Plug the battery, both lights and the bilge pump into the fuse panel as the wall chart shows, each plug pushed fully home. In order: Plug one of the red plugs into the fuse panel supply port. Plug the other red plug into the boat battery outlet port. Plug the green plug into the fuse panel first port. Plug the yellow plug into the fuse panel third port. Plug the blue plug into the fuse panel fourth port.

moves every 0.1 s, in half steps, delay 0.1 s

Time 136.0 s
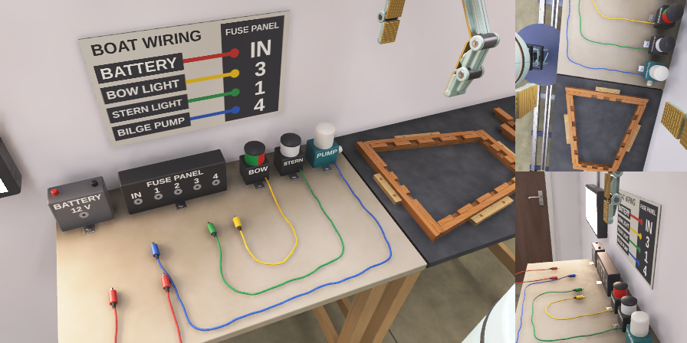C544 R571589406500600500466500594176e598424325

hold
R486502494501506501500
R466508483501516504500
R446512473503526506500
R434514468504534507500
R427514463504536510500
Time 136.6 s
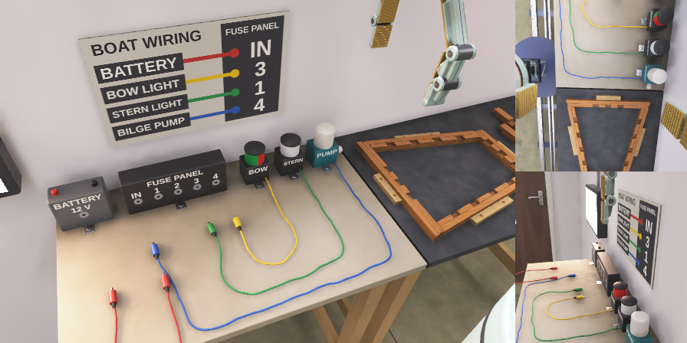C544 R563591402498600502480498598176e596423323

R424514463502536511500
R424516463504536513500
R424516463504536513500
R424514461504534513500
R424514463502534514500
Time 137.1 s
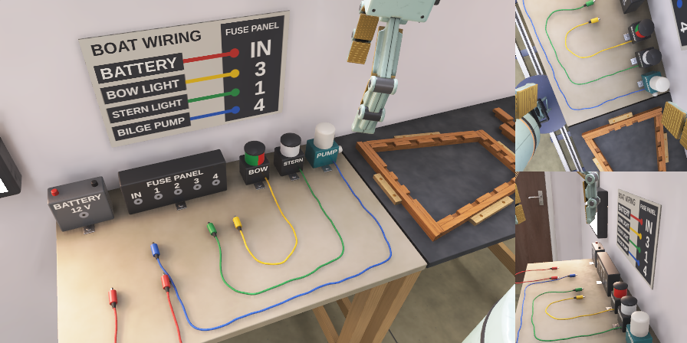C544 R542595393493599509516492598176e591423320

R426514462502536514500
R426516462502536514500
R426516462502534514500
R431514465501530513500
R435512467501528513500
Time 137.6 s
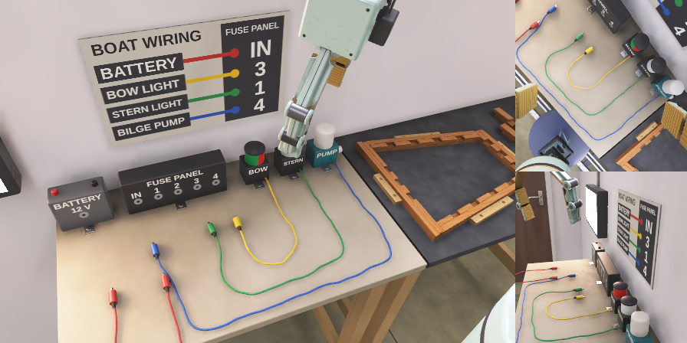C544 R522600383489598517549491587176e584424318

R437512468501528513500
R441512470501528510500
R444514470501526510500
R444514470501526510500
R444512470501526510500
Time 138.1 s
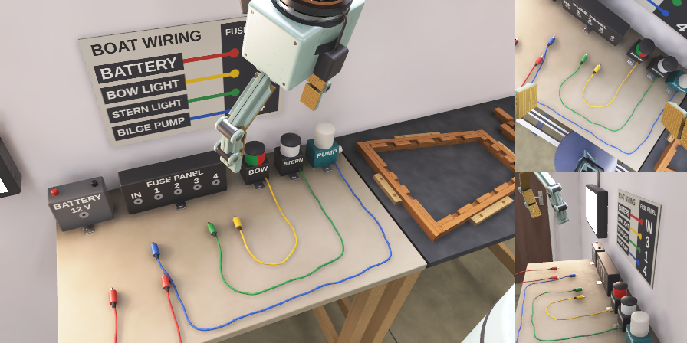C544 R506603375488597523571492570176e574425317

R442512471501526510500
R442514471501526510500
R441514470502526509500
R437514468502528509500
R435514470502528509500
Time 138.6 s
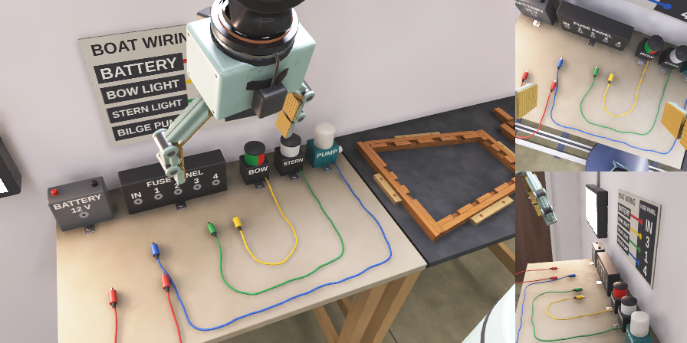C544 R490606368489595529587496548176e562428315

R446512473502524509500
R460508482501518507500
R481504490500508506500
hold
hold
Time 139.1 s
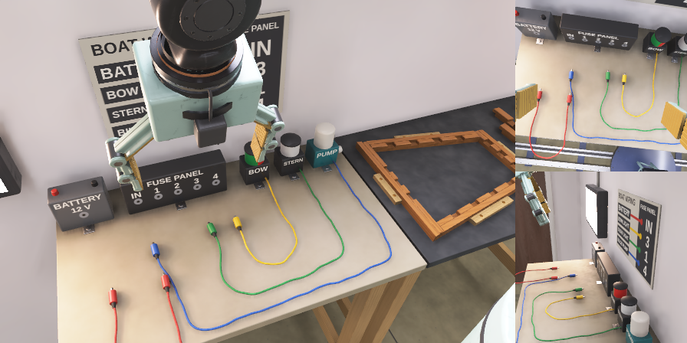C544 R479609363490594533595499532176e551432312

hold
R493520498494500500460
R483544493492502497460
R472568493488502495460
R469580490485502495460
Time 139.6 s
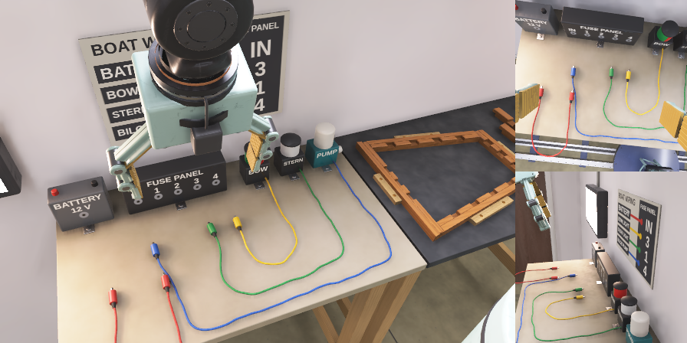C544 R477615362491595529595500532166e547434315

R467588490483502496460
R464594490482502498460
R465594488480502496460
R465592488480502496460
R464594487482502498460
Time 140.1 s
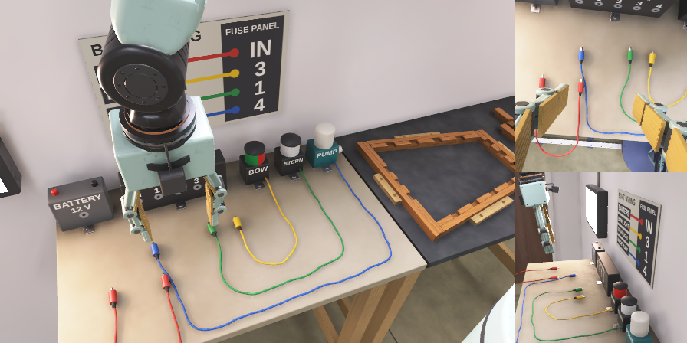C544 R468639359497599514596499529094e523449326

R464596490482502498460
R467592490483502499470
R467584490487500501500
R474570491
R481552493
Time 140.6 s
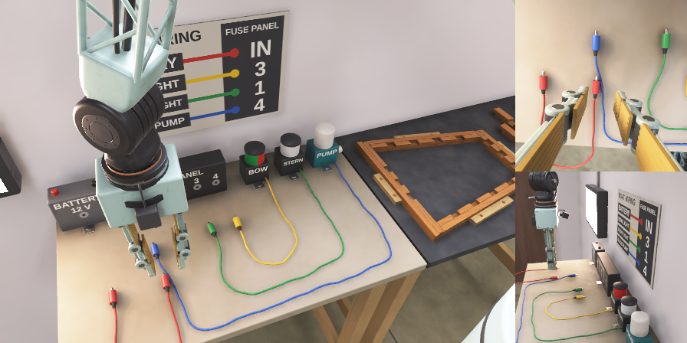C544 R458664356502600501596498528042e501469337

R489526497
hold
hold
R501500499
hold
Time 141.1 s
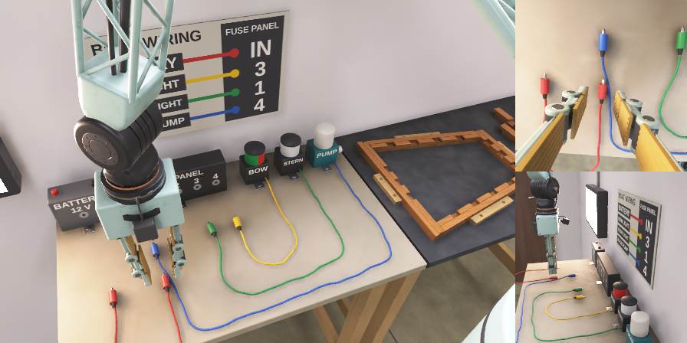C544 R456669356500600500596500528042e496474339

hold
R500500500
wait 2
R503522497500498500482
R506540495500494500500
R504546496
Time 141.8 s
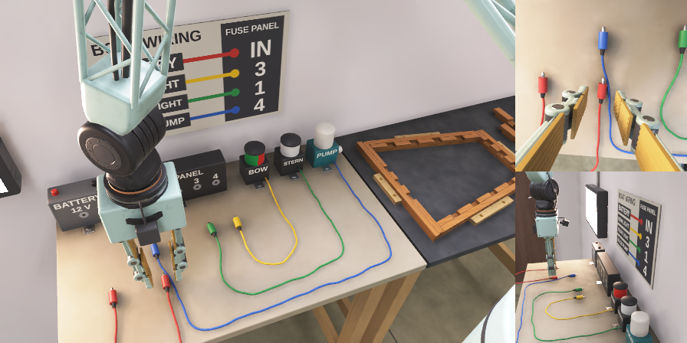C544 R457670355500600500596500528042e495475339

R503534497
R500520500
hold
hold
hold
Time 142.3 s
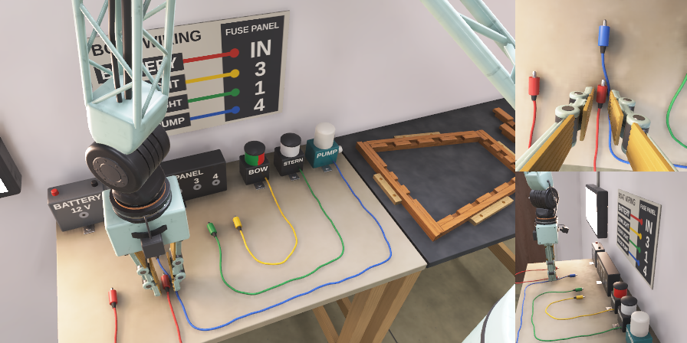C544 R457678355500600500595500530024e491481340

hold
hold
hold
hold
hold
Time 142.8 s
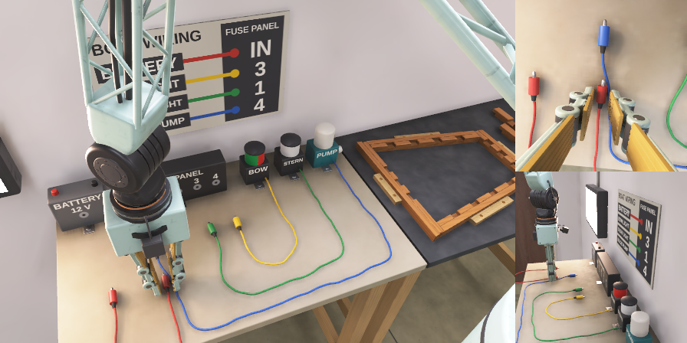C544 R457678355500600500595500530024e491481340

hold
R500502500500500500476
hold
hold
hold
hold
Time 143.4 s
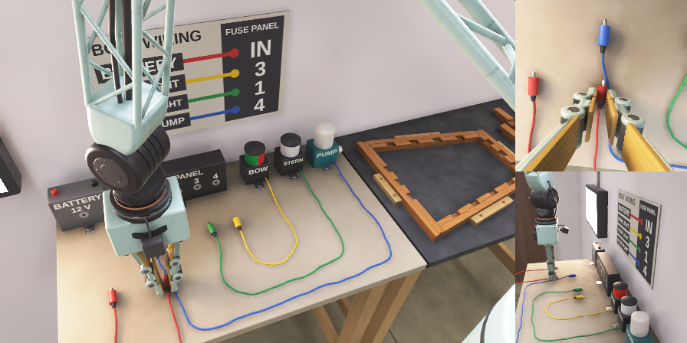C544 R457678355500600500595500530014e491481341

hold
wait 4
R499500501
hold
hold
hold
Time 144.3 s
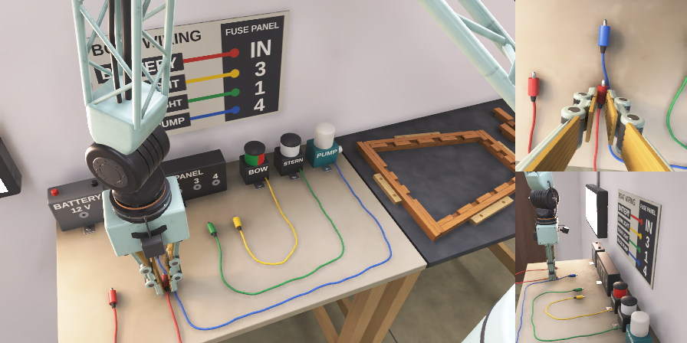C544 R457678355500600500595500530013e491481341

R497480505
R493460517
R485452537499498499500
R471462558
R462482577499498499500
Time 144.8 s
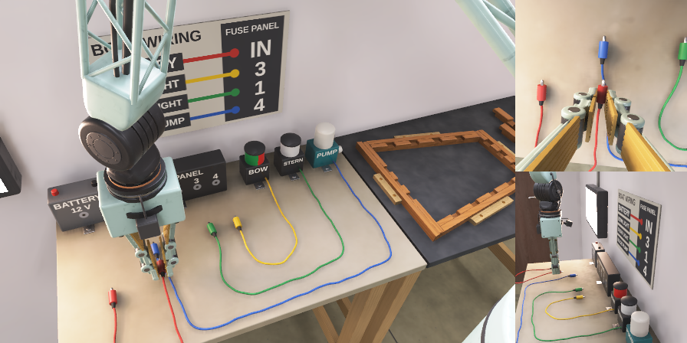C544 R455670360500600500595500531013e495477341

R456496588
R452506594501498501500
R454508592
R460506581
R466506570504498504500
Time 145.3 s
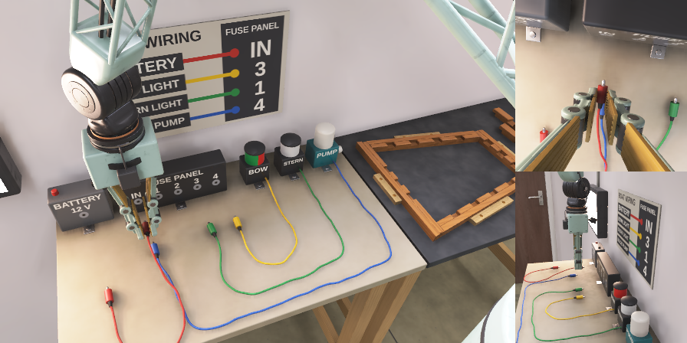C544 R443669384502600498595499533013e496483354

R476502554
R485502537
R492500518
hold
hold
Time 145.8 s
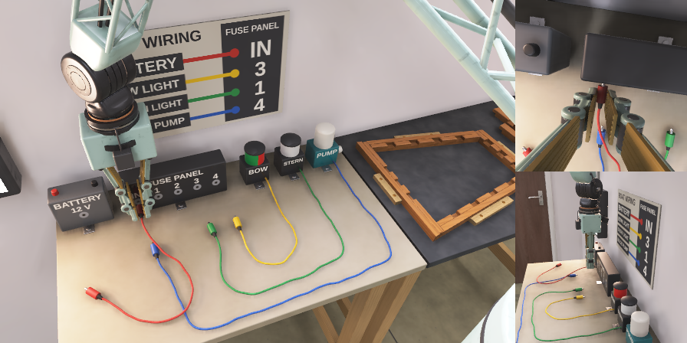C544 R438670395500600499594500533013e495488361

hold
R500502500
R498500504
R497500508
R495500510
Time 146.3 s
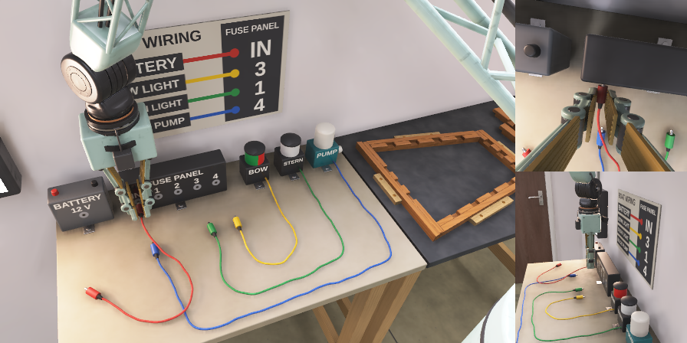C544 R438670395500600500594500534013e495488361

R495502510
R497500511
R495502512
R494502514
R493502517
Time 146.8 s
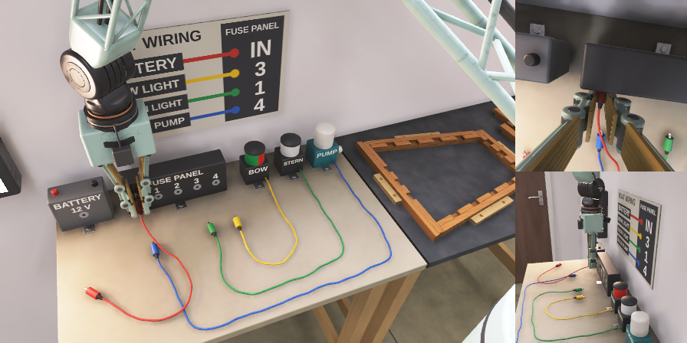C544 R438670397500600499594500533013e495489362

R493502517
R493502517
R494502514
hold
hold
R498502504
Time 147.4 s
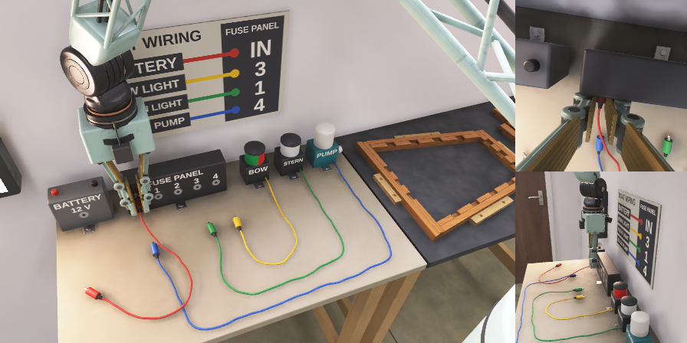C544 R437670398501600499594500534013e495490363

R500502497
R502502496
hold
hold
R503500500499502499518
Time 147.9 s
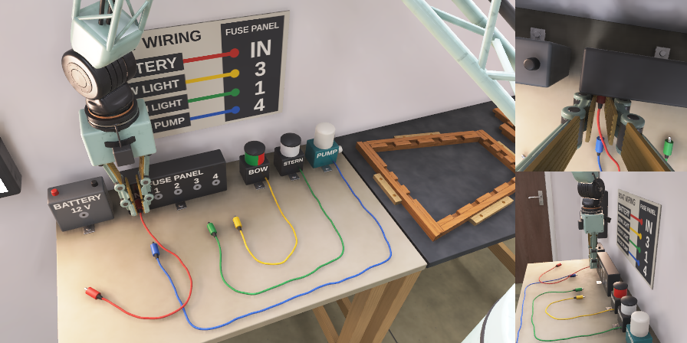C544 R437670398499600501594501534013e495489362

R501500501
hold
hold
R500502500
hold
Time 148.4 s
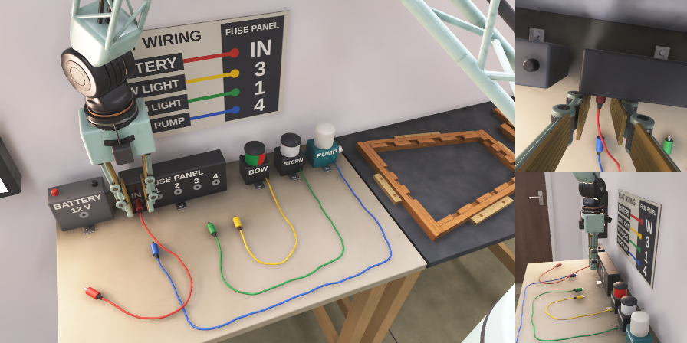C544 R437670398500600500594500533031e495489363

hold
hold
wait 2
R502478490
R501460477500498500500
R494460454500492500500
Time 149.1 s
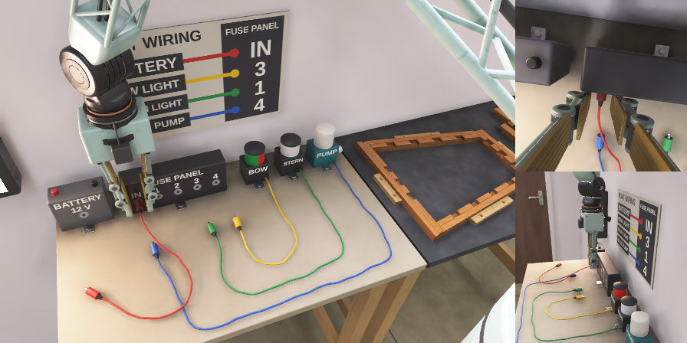C544 R437667397500600500594500533031e496488362

R484482434501484499500
R479498425501474499500
R479502422500466500500
R478508428499464499500
R477510427499462499500
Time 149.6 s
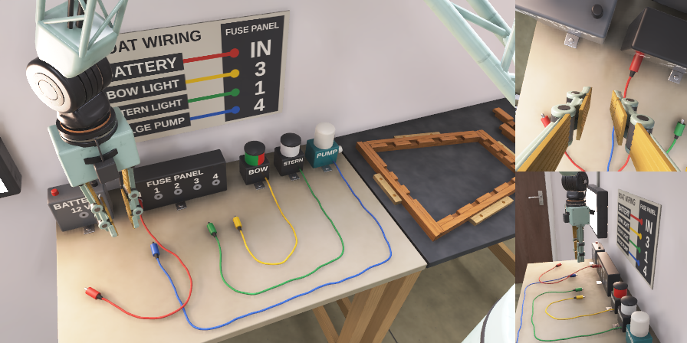C544 R433664379500600501585500553031e494482350

R477508427497462500500
R478506428497464500500
R478508428497464500500
R478508428499464501500
R481506437499468501500
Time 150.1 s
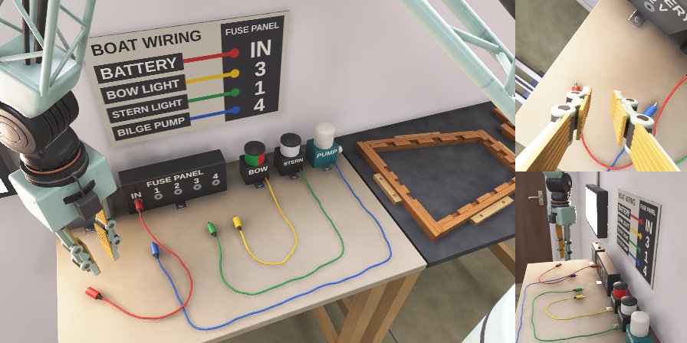C544 R426666359500600501561499579031e488483337

R483504448497474500500
R490504471497486500500
hold
hold
hold
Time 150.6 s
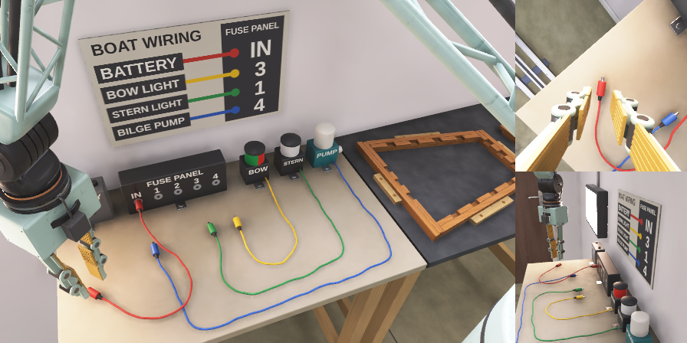C544 R424667350501600501548499588031e485484330

R500514500499500501500
R500530500
R500542500500498500500
R501542499
R501534499
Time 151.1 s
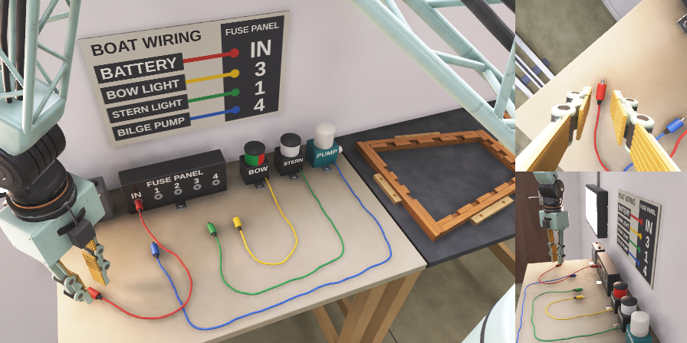C544 R424674350501600500547500588031e482487332

R501524499
R501512499
hold
R500500500
hold
R500500500500500500468
